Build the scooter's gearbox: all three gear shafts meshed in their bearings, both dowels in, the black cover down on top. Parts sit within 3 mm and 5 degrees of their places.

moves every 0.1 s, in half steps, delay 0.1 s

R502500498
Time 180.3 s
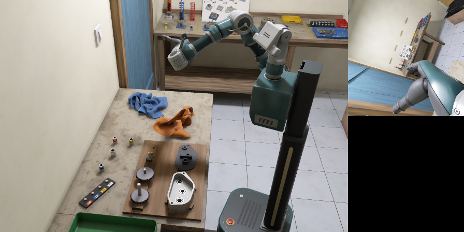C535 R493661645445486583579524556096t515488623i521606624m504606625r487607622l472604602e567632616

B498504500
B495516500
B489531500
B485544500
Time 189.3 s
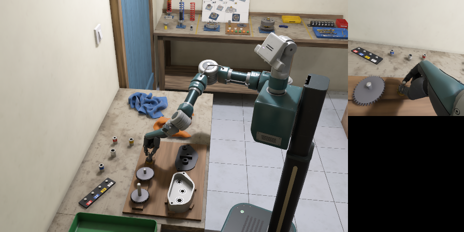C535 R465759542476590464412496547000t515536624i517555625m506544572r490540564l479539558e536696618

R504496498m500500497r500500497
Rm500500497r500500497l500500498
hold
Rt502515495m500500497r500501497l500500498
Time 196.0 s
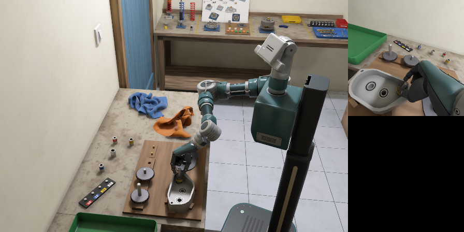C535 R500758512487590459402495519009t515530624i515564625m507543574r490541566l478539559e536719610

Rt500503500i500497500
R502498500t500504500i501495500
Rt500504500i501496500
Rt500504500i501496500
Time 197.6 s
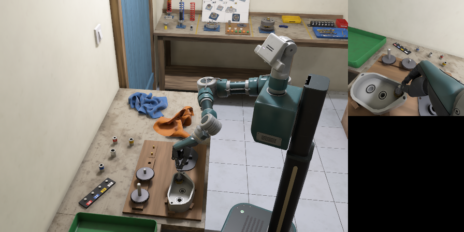C535 R500751513487590459402495519000t515540625i517551625m506544570r490540562l479539556e535714611

R430448465i499516498r500500502e486432466
R428460463r500500502l500500501e489436460
R437474470500500500500e492458465
R454490478
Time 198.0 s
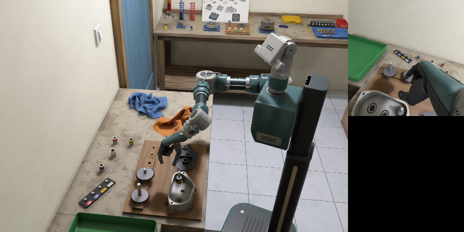C535 R488740508487590459402495520021t515521624i515572625m507543574r490541565l479539559e532701604

R473500489
R491502495
hold
hold
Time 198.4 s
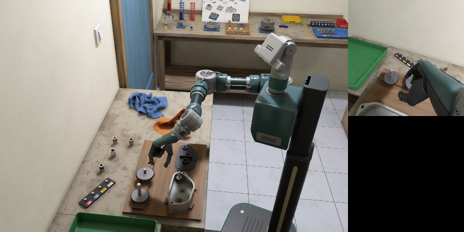C535 R479738504487590459402495520023t515520624i515573625m506543574r490541566l479539559e532699599

hold
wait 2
R502498504
R499498510 B499501502
R496498518500502500500 B497503505
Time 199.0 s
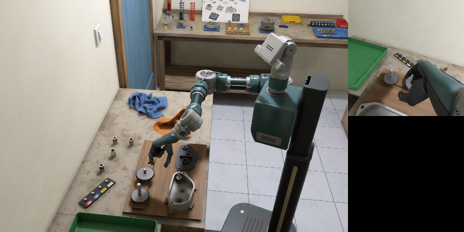C535 R479738504487590459402495520023t515520624i515573625m506543574r490541566l479539559e532699600

R495500524500504500500 B496504508
R494500530500504500500 B494506510
R489500539500504500500 B493507512
R486500549500506500500 B492509514
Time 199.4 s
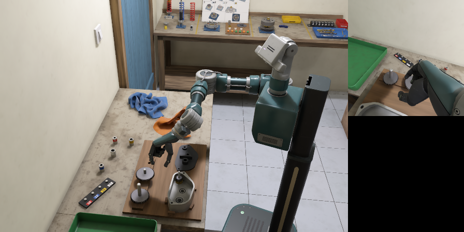C535 R479738505487590458402495520023t515520624i515573625m506543574r490541566l479539559e532699600

R486498553500506500500 B491509515
R485500559500508500500 B490510517
R483498562500508500500 B489511518
R484500567500508500500 B489512520
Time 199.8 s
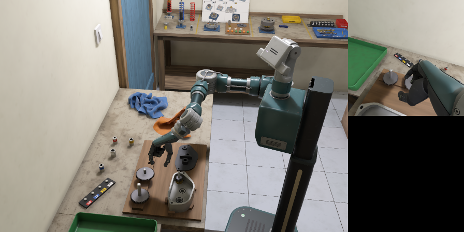C535 R479738505487590458402496520023t515520624i515573625m506543574r490541566l479539559e533699600

R480500568502508500500 B488512520
R482500570502508500500 B488512521
R482498570500508500500 B488513521
R482498570500508500500 B488513520
